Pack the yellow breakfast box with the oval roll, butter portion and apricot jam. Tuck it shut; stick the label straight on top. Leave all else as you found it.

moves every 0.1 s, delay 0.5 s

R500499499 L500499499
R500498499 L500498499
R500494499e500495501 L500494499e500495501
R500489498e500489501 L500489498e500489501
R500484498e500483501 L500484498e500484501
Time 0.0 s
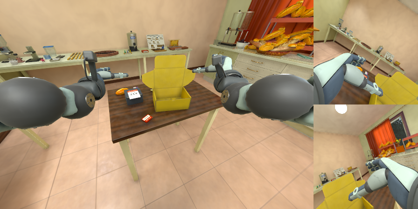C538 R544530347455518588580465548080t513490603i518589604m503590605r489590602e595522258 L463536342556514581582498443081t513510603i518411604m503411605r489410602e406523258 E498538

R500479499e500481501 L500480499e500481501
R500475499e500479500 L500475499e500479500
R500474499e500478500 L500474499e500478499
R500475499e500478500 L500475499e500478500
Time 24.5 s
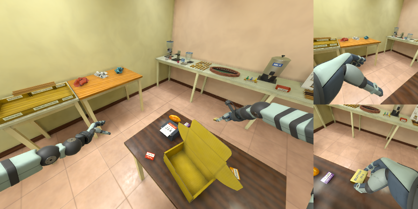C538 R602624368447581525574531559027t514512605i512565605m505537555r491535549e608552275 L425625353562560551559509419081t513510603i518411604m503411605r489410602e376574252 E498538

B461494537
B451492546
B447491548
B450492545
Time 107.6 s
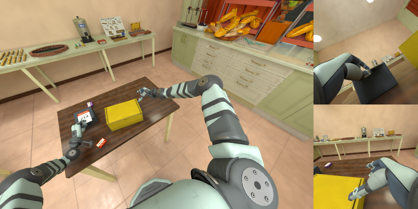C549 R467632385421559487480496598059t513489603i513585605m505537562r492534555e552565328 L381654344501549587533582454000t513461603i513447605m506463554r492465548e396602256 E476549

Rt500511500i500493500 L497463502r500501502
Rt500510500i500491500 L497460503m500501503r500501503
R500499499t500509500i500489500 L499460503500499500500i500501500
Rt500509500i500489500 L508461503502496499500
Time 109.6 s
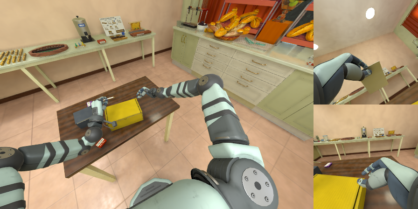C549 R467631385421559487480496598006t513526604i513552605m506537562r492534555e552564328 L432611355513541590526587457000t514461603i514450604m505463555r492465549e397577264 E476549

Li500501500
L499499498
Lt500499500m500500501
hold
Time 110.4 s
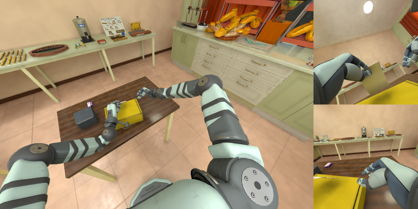C549 R466632385421559487480496598005t513526604i513552605m506537562r492534555e552565328 L443625360517544588533582453000t513462603i513450604m505463556r492465550e406587271 E476549

R500500499
hold
hold
R492500495501499499500 L499505502499500501500
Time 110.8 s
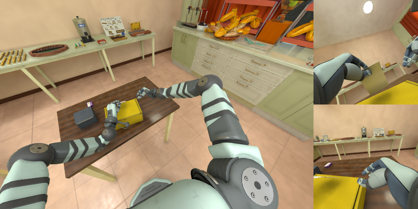C549 R466632385421559487480496598005t513526604i513552605m506537562r492534555e552565328 L442625360517544588533582453000t513461603i513450604m505463556r492465550e406587271 E476549

R485502492501497498500 L499511505498499503500
R479504490501496497500 L499515505498499504500
R477505490501495496500 L500515503499499503500
R477505489501495496500 L502514497
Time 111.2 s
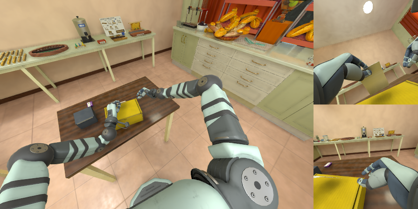C549 R466633385421559487480496598005t513526604i513552605m506537562r492534555e552565328 L442625360517544588532582453000t513461603i513450604m505463556r492465551e406587271 E476549

R478505489501495497500 L504513492500500501500
R478505488501495497500 L504513489
R478504489501495497500 L504513490
R480503490501496497500 L504514491
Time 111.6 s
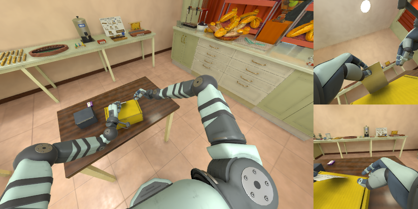C549 R460634382423562484476496597005t513526604i513552605m506537562r492534555e547565328 L442630363514547587530582451000t513461603i513450604m505463556r492465551e407589271 E476549

R484503492501497497500 L504513492
R491502495
L501502497
hold
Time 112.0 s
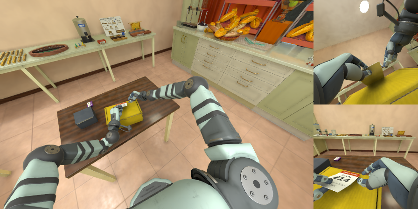C549 R450637378428566479468496595005t513526604i513552605m506537562r492534555e539566328 L443636360513547587529582451000t513461603i513450604m505463556r492465551e410594272 E476549

hold
R499500499500499500500
R491504500500498499500
R483510501501497498500
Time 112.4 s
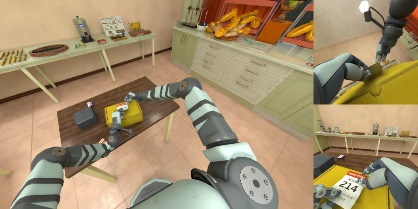C549 R445638376431569477465496593005t513526604i513552605m506537562r492534555e533567327 L445640358513547587529582451000t513461603i513450604m505463556r492465551e412598271 E476549

R483515501501497498500
R488517500501497498500
R495513499
R500510498
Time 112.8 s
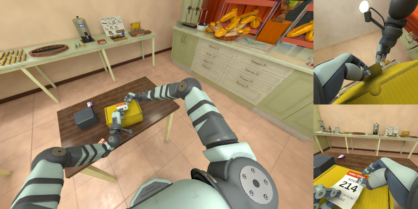C549 R444639376431569476464496593005t513526604i513552605m506537562r492534555e533567327 L445640358513547587529582451000t513461603i513450604m505463556r492465551e412598271 E476549

R501509498t496499500
R501509497t495499500
R501509497i499500500
R501509497t497504499i500495499m500500499r500500499
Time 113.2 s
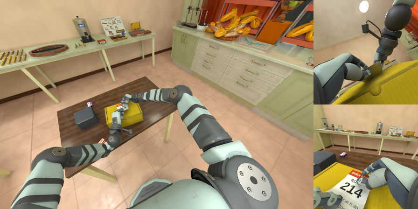C549 R438644377434571474460496591005t515527604i513552605m506537562r492534555e526575326 L445640358513547587529582451000t513461603i513450604m505463556r492465551e412598272 E476549

R501510497t497510497i501491497m500500497r500500498
Rt498513496i502488496
Rt498510497m500500497r500500497
Rt498504499i500495498m500500497
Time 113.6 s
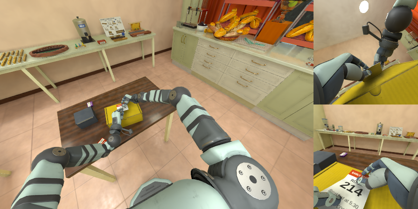C549 R438645378433570475460495591004t516527604i513552605m506537562r492534555e525577326 L444640358513547587529582451000t512462603i513450604m505463556r492465551e412598272 E476549

Rt498500500i500498499r500500498
Rt497498501i499500500m500500497r500500498
Rt497495501i499502501r500500498
Rt497495502r500501498
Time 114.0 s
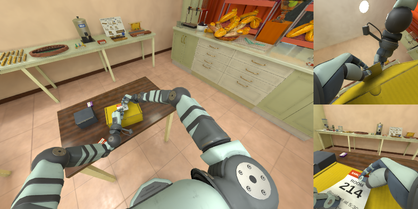C549 R437645378433570475460495592000t516535602i515545603m506537560r492534553e525578326 L444640358513547587529582451000t513462603i513450604m505463556r492465551e412598272 E476549

Rt497494502i499503502r500501500 L500501500t500501500i500499500
Rm500500501
Rm500500502r500500502 L500502499t500502500i500498500
Rt497494502i499504501m500500503 L501502498t500502500
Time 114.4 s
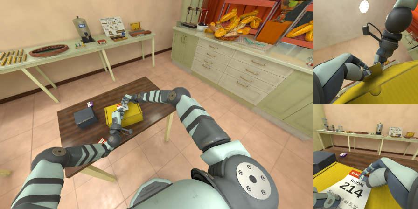C549 R437645378433570475460495592000t516536602i514546603m506537556r492534550e525578326 L444640358513547587529582451000t513462603i513450604m505463556r492465551e412598272 E476549

Ri499505501r500500502 L501502497t500504500i500496500
Rm500500502r500500502 L502500496t500512501i500492501m500500501r500500501
Rt497493502m500500502 L502500494t500519501i499490501m500500502r500501503
Ri499505502 L503499493t501520500m500499503r500501504
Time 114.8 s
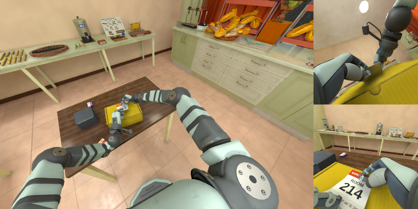C549 R437645378433570475460495592000t515534602i514545604m506537556r492535550e525577326 L444641358513547587529582451000t513462603i513449604m505463556r492465551e412599272 E476549

Rr500500501 L504499492t502516499m500501504
Rm500500501 L504499493t503512499i500499500m500501504
L504500492t504509499i500502500r500500501
R500500499500500500500 L500500500500500500500t504507500
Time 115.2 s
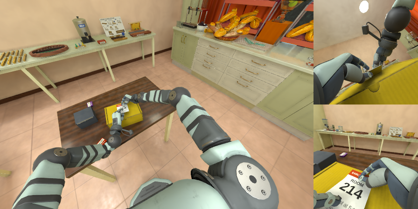C549 R437645378433570475460495591000t516534602i514546603m506537559r492534552e525577326 L445642357513547587529582451004t511470604i513444605m505463557r492465551e412599272 E476549

Rr500499501 Lt503506500
Rm500500501 Lt501504501
Lt499502501
Lt498501502
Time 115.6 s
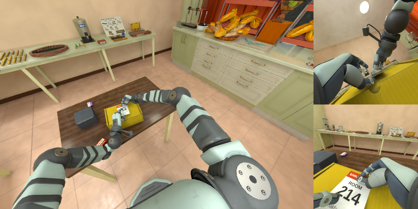C549 R437645377433570474460495591000t517528604i515544603m506537560r492534554e525577326 L446641355513547587529583451021t512484603i513438605m505464562r492466555e412599272 E476549

Lt498500502
Rt497499500i499502500m500500501r500500501 Lt497500501
Ri499503500 Lt497500501
R501504499t496498500 L501501500499501500500t497500500
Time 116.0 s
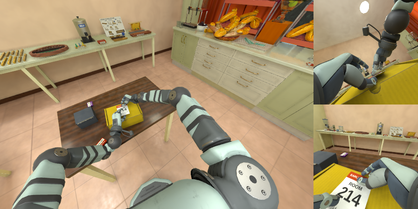C549 R437645377433570474459495591003t515528604i514550605m506537561r492533555e525577326 L445641356513547587529583452021t515485604i513440605m505464562r492466555e412599272 E476549

R502507499i499503501 Lt497499500
R502509499i499503501 L500500500500500500500
R502510499t495498501
R502512499i499504501 Lt499500500
Rt494499500i499505501 Lt499499500
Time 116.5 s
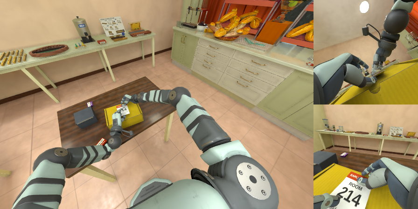C549 R437645377433570474459495591003t515527604i513551605m506537562r492533555e525577326 L445641356513547587529582451019t514483605i513440605m505464562r492466555e412599272 E476549

R501513498t493499500 Lt501499500
Rt492499500
Rt491499500i498505501
Ri498505501 L499500500
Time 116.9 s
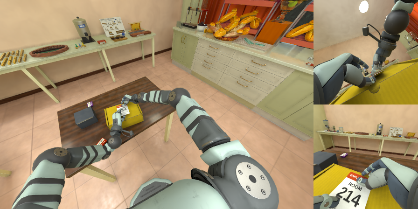C548 R437645378433569474459494591004t515527604i513550605m506537562r492533555e524578327 L445641356513547587529582451018t512482605i513440605m505464562r492466555e412599272 E476549

Rt490499499
Rt489499499 L500500499
Ri498506501 L501500497
Rt488500499 L502501495
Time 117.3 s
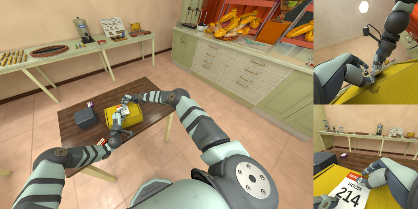C548 R437645378432569474460494591005t516526605i513551605m506537562r492533555e524579327 L445641357513547587529582451017t512482605i513440605m505464562r492466555e412599273 E476549

L502501495e498504497
Rt487500499 L501501496e496506495
L501500496e496505495
Rt486500499i498507502 L501501495e498506496
L501501495e498505496
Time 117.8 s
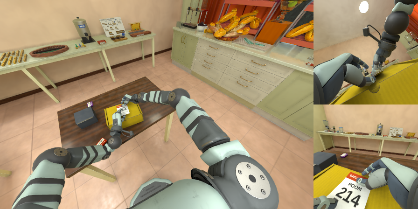C548 R437645378432569474460494591005t515526604i513551605m506537562r492533555e524579327 L445641356513547587529582451017t512482605i513440605m505464562r492466555e412599273 E476549

Rt485500499 Le498503497
L500500500
hold
Rt485500498
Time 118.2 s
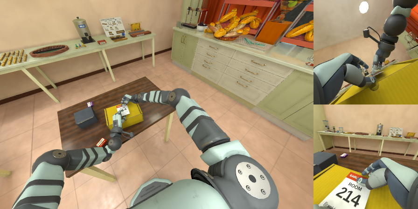C548 R437645378432569474460494591005t515526604i513551605m506537562r492533555e524579327 L446641354513547587529582451017t512482605i513440605m505464562r492466555e411601271 E476549

hold
Rt484500498
L499501501
Rt484500498i498506500 L498502502
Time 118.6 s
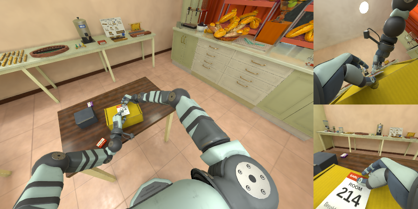C548 R437645378432569474460494591005t514527605i513552606m506537562r492533555e524579327 L447641353513547587529582451017t512482605i513440605m505464562r492466555e410602270 E476549

hold
Rt484499498i499505500
Rt483500498i500498500
Ri501495499
R502513498t482496497i500498499 L499500499
R502509498t482492497i500503499 L497497490e492501494
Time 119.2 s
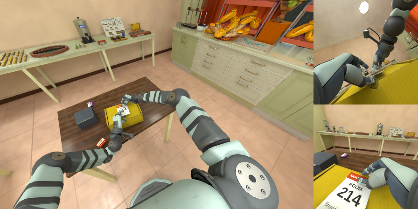C548 R437645378432569474460495591006t514527604i512555606m506537562r492533555e524579327 L446642353513547587529582451017t512482605i513440605m505464562r492466555e410602270 E476549

R502504498t482491498i500504500 L494493479499500500500e483501487
R504497496t482490498 L487488470498501498500e471499476
R507493490 L478483469497502496500e461493466
R513493479t489491499 L465482477495502494500e456484458
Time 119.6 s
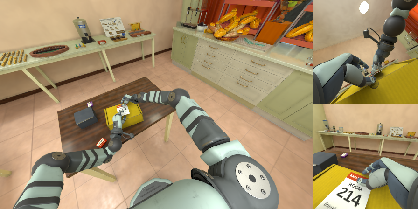C548 R437645378432569474460495591006t514527604i513554606m506537562r492533555e524579327 L446642353513547587529582451017t513482605i513440605m505464562r492466555e410602270 E476549

R516495469t493493500 L454482489494502492500e459471460
R516501468t498495501 L449485499494502492500e469462471
R513507473t509501502 L448487506495501492500
R508512484t512505502 L449489510495500492500
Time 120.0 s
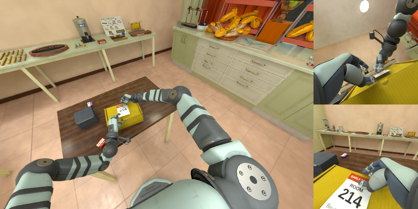C549 R437643376433570474460496591012t505523603i513558605m506537562r492533555e525576326 L443638343515549586530580449017t513481605i513440605m505464562r492466555e404602263 E476549

R505514493t511504501 L451490510494499493500
R502514497t510502501 L460491508495499494500
R500513498 L473493505497500495500
R499511498 L486496503498500497500
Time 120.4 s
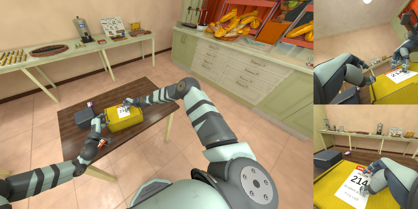C549 R443643364433570474460495591018t500517603i513558605m506537562r492533555e533566328 L421631340524554581538571441017t513481605i513440605m505464562r492466555e385587246 E476549

hold
hold
Rt499499501i498501500 L500501500
hold
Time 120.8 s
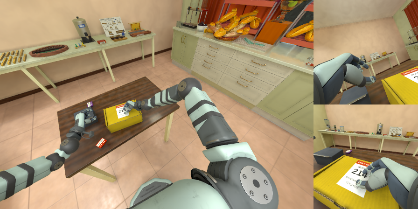C549 R444646363433570474460495591013t514521604i513558605m506537562r492533555e533567328 L405627344528557577544564437017t513481605i513440605m505464562r492466555e381580241 E476549

Rt498499501
Rt498499500i498501500
Rt497499500i497501500
R498509497t497497500i497503500
R499502496t496494500i497507500
R500493497t497489500i498512500
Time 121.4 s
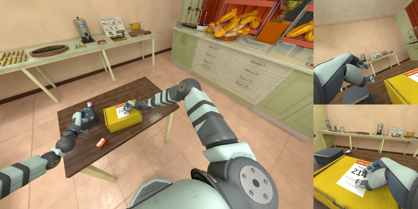C548 R444646363433569474459494591013t515522605i514558605m506537562r492533555e532568329 L403627344529558577545562436017t513481605i513440605m505464562r492466555e380579240 E476549

R505483500499501500500t497483500i498517499
R513476503499502501500t499485499i500514499
R527478507499502501500t501493500i502506500
R538483512498502501500i502500501
R544486515497503501500
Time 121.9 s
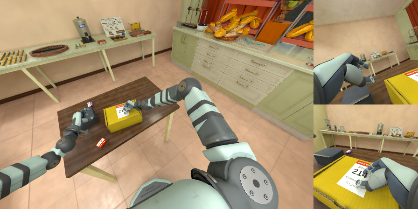C549 R445645362434570474459495591020t512517605i512563605m506537562r492533555e533566328 L403627344529558576545562436017t513481605i513440605m505464562r492466555e381579239 E476549

R544487515497503502500
R542487514498503502500t500501500
R538488512498503501500
R530490509498502501500
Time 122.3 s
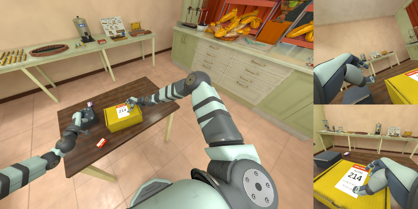C549 R452637365433569475461496592039t512504604i512575605m506537562r492533555e539560328 L403627344529558577545562436017t513481605i513440605m505464562r492466555e381578239 E476549

R521493506
R511497503
hold
hold
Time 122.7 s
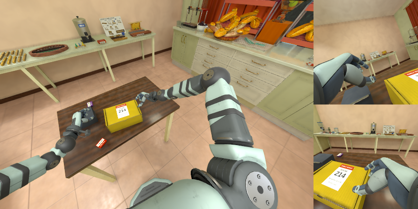C549 R470632371430567475466499594037t512505605i513573606m506537562r492533555e553556326 L403627343529558576545562436017t513481605i513440605m505464562r492466555e380579238 E476549

R500499499
hold
R501499499500501500500
hold
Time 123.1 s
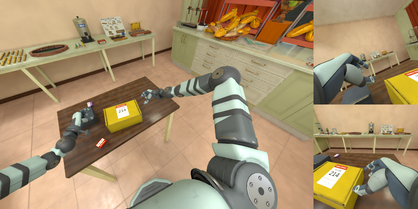C549 R477629374429566475467500594037t512505605i513573606m506537562r492533555e560554325 L403627344529558577545562436017t513481605i513440605m505464562r492466555e380579239 E476549

R500499499500500500500
R500499499
hold
hold
hold
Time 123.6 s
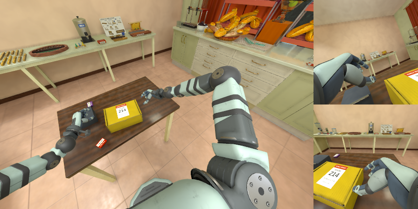C549 R477629374429566475468500595037t512505605i513573606m506537562r492533555e560554325 L403627344529558577545562436017t513481605i513440605m505464562r492466555e380579239 E476549

hold
hold
hold
hold
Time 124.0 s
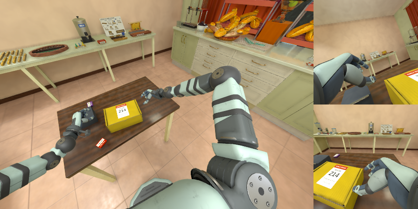C549 R477629374429566475467500595037t512505605i513573606m506537562r492533555e560554325 L403627344529558577545562436017t513481605i513440605m505464562r492466555e380579239 E476549

hold
hold
hold
hold
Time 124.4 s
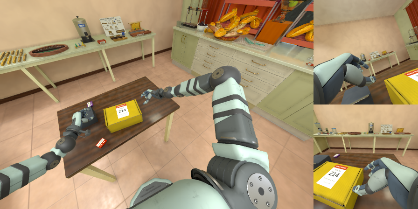C549 R477629374429566475467500595037t512505605i513573606m506537562r492533555e560554325 L403627344529558577545562436017t513481605i513440605m505464562r492466555e380579239 E476549

done
